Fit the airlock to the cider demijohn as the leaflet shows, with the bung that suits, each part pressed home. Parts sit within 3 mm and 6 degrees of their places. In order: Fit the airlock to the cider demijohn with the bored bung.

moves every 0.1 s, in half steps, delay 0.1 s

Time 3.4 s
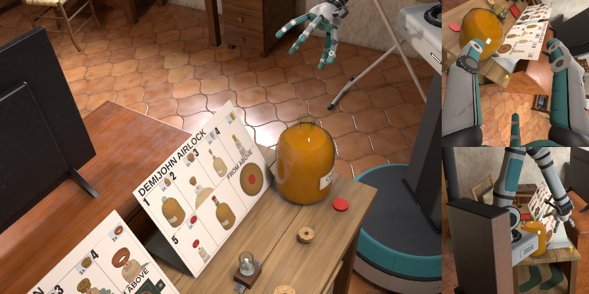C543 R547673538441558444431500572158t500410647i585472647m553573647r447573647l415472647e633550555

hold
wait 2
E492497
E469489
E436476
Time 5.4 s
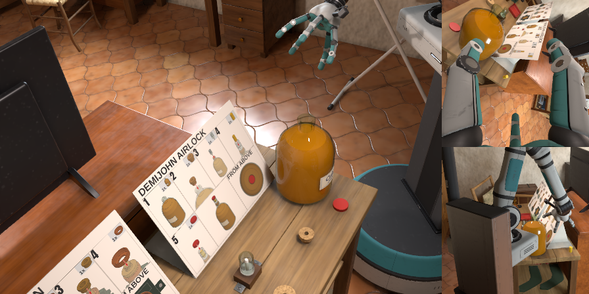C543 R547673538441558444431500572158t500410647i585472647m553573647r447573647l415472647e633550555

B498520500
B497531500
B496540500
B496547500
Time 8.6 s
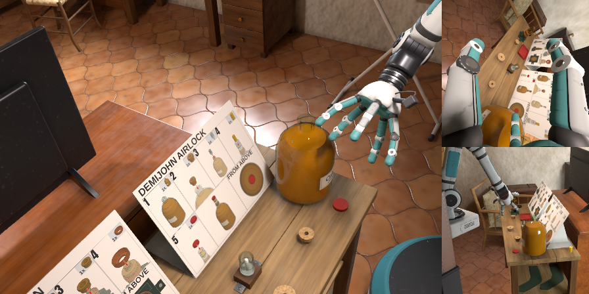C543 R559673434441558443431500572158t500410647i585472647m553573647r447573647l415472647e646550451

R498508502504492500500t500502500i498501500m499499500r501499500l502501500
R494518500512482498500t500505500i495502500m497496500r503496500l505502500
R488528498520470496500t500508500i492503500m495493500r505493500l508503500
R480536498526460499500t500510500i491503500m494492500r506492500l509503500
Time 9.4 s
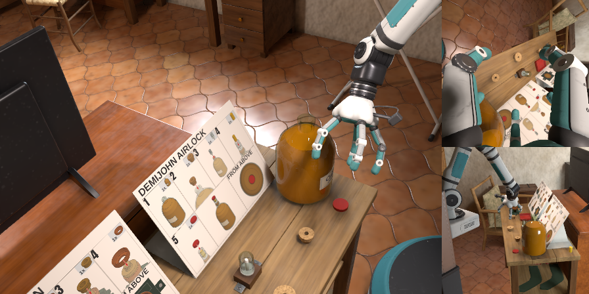C543 R553687432470576442406485529132t500425647i570478647m543559647r457559647l430477647e631555454

R454586489538440501500t500506500i490503500m494491500r506491500l510503500
R452594487538438503500t500507500i490503500m494491500r507491500l510503500
R456590489536438507500t500508500i489503500m493491500r507491500l511503500
R464580491536440509500t500508500i489504500m493491500r507491500l511504500
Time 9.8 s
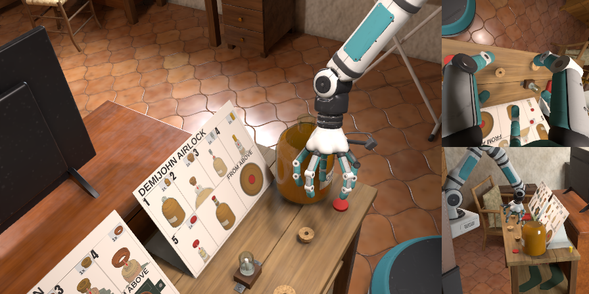C543 R543707430493590457404482478109t500433647i558481647m536549647r465549647l442481647e611567451

R472564493536440509500t500508500i496502500m497497500r503496500l504502500
R478554493534438509500t500508500i496502500m497496500r503496500l504502500
R484550494532440509500t500509500i497501500l503501500
R486546494528446511500t500503499i494502499m497495499r503495499l506502499
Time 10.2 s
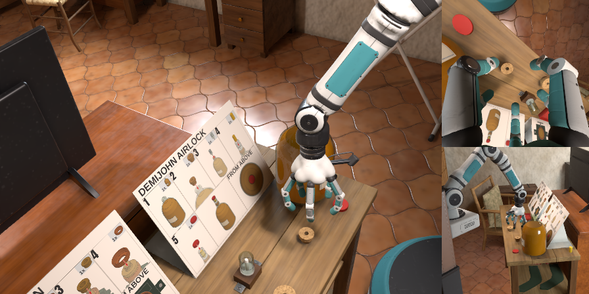C543 R537722429502598480426488434092t500444647i550484647m531542647r469542647l450484647e599578444

R490540496524454509500t500513497i479506495m488483495r512483495l521506495
R494536498520462506500t500502500i500499500m500500499r500501500l500499500
R498530500514472504500t500501501i505498501m503504501r497505501l495498501
R500524500508482502500
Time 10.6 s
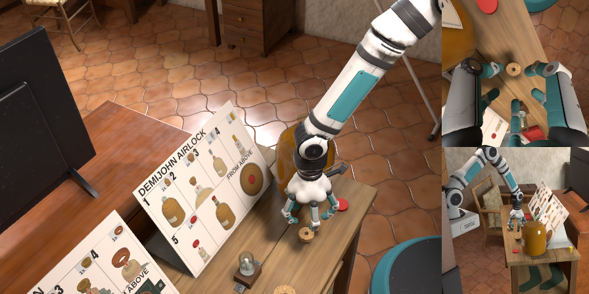C543 R535731429501600497452498412074t500452646i541486646m525535645r475535646l459486646e594584437

R500514502504492502500t500499500
R502504502r499501500
R502498502500500500500
hold
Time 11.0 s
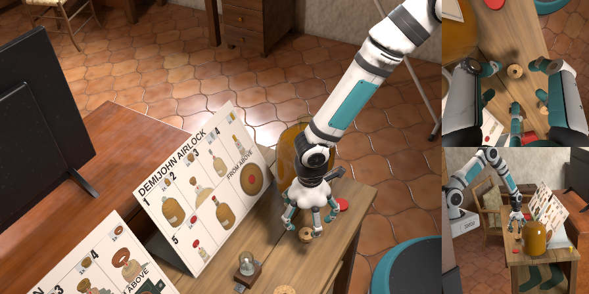C543 R535734429500600500457500410085t500450647i547484647m529540647r471541647l452484647e593587436

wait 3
R502496502
R504496504
hold
R502498502
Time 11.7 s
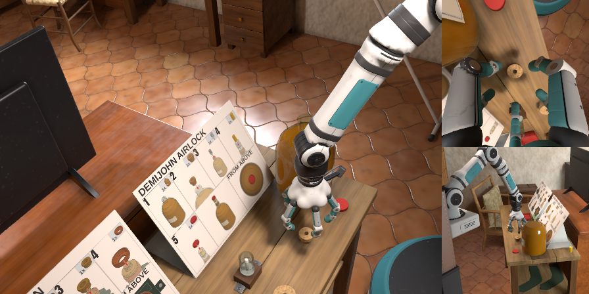C543 R535733429500600500457500410085t500450646i548484647m529540647r471541647l452484647e593587436

hold
hold
R502514502t500503500i497501500m498497500r502497500l503501500
R500532502t500507500i493502500m496494500r504494500l507502500
R500548502t500510500i490503500m494492500r506492500l510503500
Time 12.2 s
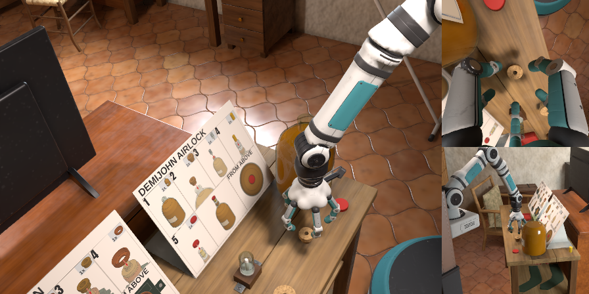C543 R535736429500600500457500410082t500451646i546485647m529539647r471540647l454485647e592587436

R500554502500502500500t500511500i489504500m493491500r507491500l511504500
R502552502t500511500i489504500m493491500r507490500l511504500
R502544502t500511500i489504500m493490500r507490500l511504500
R502530502t500511500i489504500m493490500r507490500l511504500
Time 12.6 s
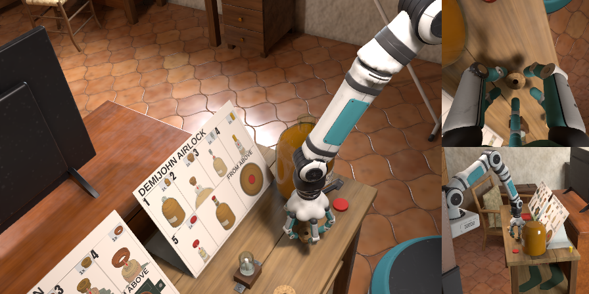C543 R535747429501600500457500410056t500465647i534489647m521529647r479529647l466489647e587596435

R500518502500500502500t500501500i497501499m498498499r502498499l503501499
Rt500505498i492503497m495494497r505493497l508503497
Rt500502500i497501500m498498500r502498500l503501500
Rt500504501i497501501m498497501r502497501l503501501
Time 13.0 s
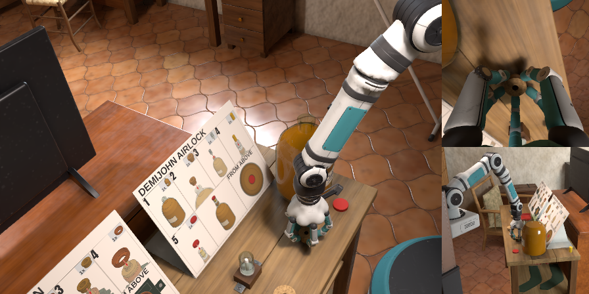C543 R535751429500600500457500410040t500472646i526492646m516522646r484522646l474492646e586600435

Rt500501500i498501499m499498499r501498499l502501499
Rt500505497i492503495m495493495r505493495l508502495
Rt500509494i486504492m492489492r508488492l513504492
Rt500509495
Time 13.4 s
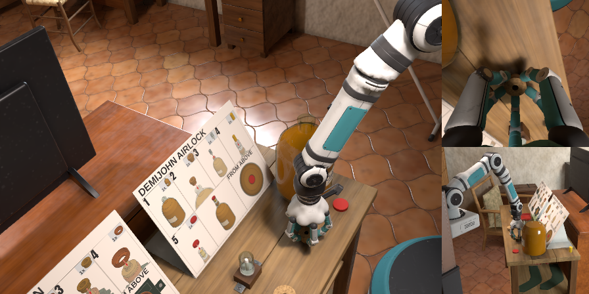C543 R535751429500600500457500410037t500473646i525492646m515521645r485521646l475492646e586600435

Ri487504494r508490494l512504494
Rm493490495l512504495
Rr508491495
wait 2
R502482500
R502464502500500502500
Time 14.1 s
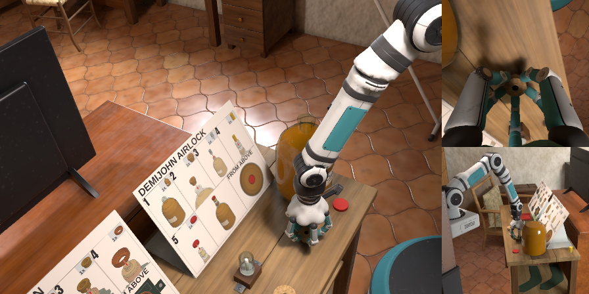C543 R535750429500600500457500410037t500473645i525492645m515521645r485521645l476492645e586600435

R504440504500500510500
R506426508498502520500
R506426512497502528500
R506436514497502532500
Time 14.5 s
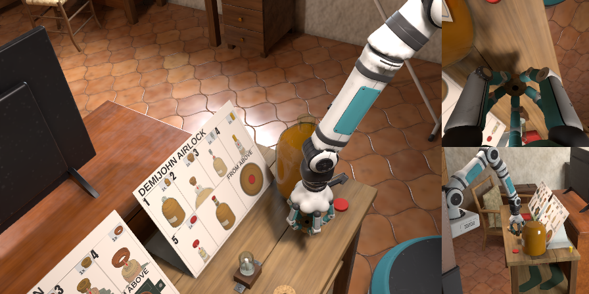C543 R535737430489599499456495410037t500473645i525492645m515521645r485521645l476492645e591589436

R506444514495502534500
R506448514495502536500
R506450518497504536500
R508450520497504536500
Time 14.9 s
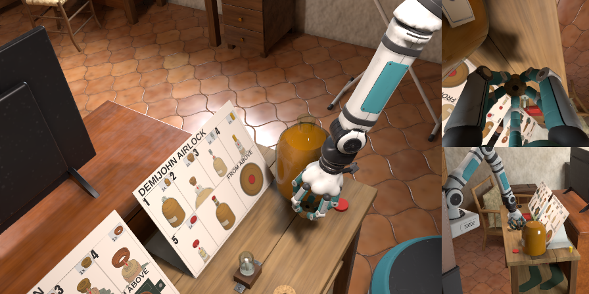C543 R535725433464593497458481411037t500473645i525492645m515521645r485521645l476492645e601576438

R507448522497504536500
R507442526497504536500
R507428534499508528500
R507416544500510520500t500508497i487503494m492491495r509491495
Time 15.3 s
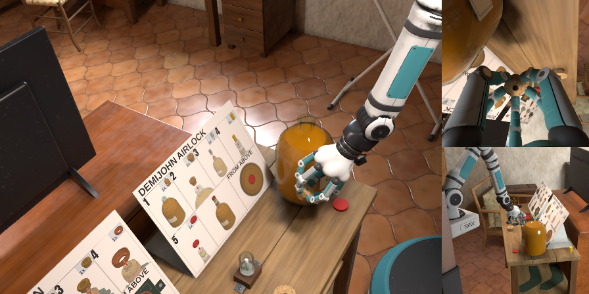C543 R536713438441581497461469413037t500473645i525492645m515521645r485521645l476492645e609568441

R509410552500512512500
R509410556500512502500
R507414556500512490500
R505420556498512482500
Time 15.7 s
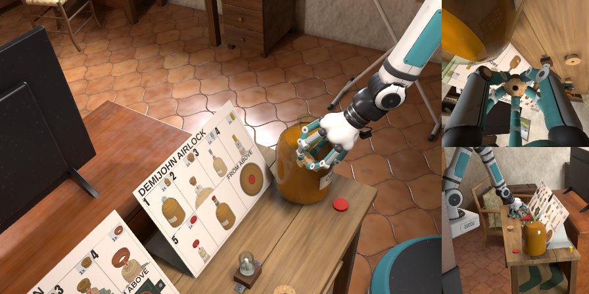C543 R537694449437577502456467417037t500473646i525492645m515521645r485521645l476492645e624558445

R503432550499512474500
R503446544499510466500
R501454540497508464500
R501460538495508464500
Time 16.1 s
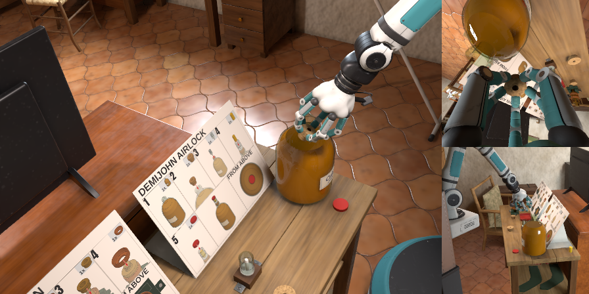C543 R538680459454589506444476421037t500473646i525492645m515521645r485521645l476492645e637552447

R501462536495508464500
R501462536495508464500
R503462540495510464500
R503462542493510466500
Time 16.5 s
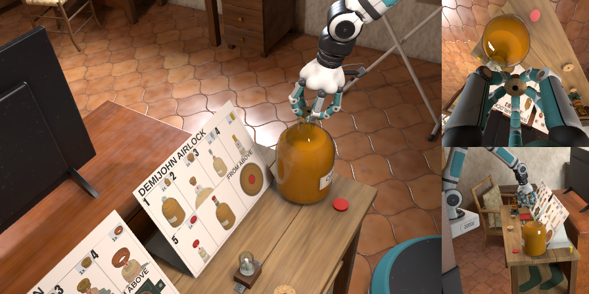C543 R539672467479598504434489425037t500473646i525492645m515521645r485521645l476492645e636553449

R505464544495510472500
R505466544495510478500
R505476538496508486500
R505486530498506492500
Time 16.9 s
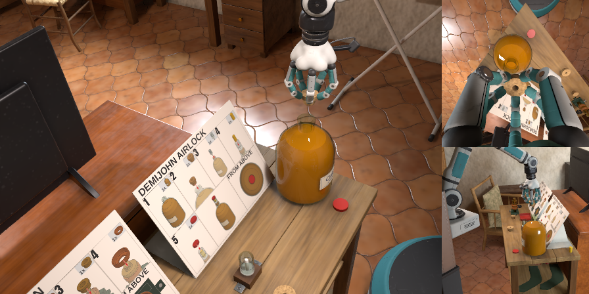C543 R540665476498600500428499431037t500473646i525492645m515521645r485521645l476492645e630555453

R504494518
hold
hold
hold
hold
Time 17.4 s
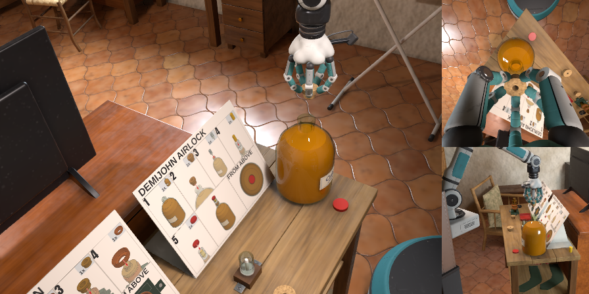C543 R541664479500600500426500432037t500473646i525492645m515521645r485521645l476492645e629556454

hold
R502498498
hold
Ri487504494m491491494r508490494
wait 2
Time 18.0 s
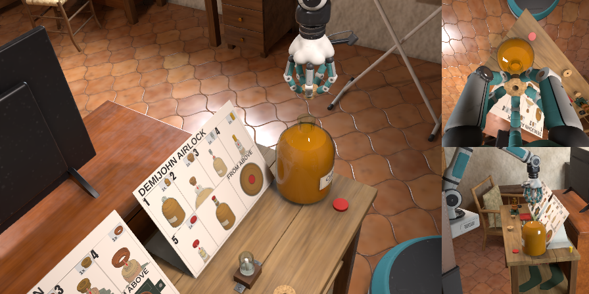C543 R541664478500600500426500432037t500473646i525492645m515521645r485521645l476492645e629556454

R502514500
R500530500
R498546500
R498552500
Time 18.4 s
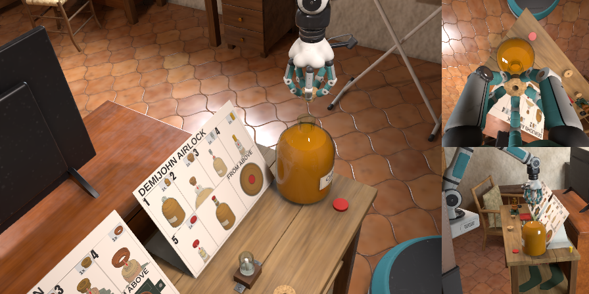C543 R541667478500600500426500432037t500473646i525492645m515521645r485521645l476492645e627557455

R500550500
R502542500
R502532500
R502526500
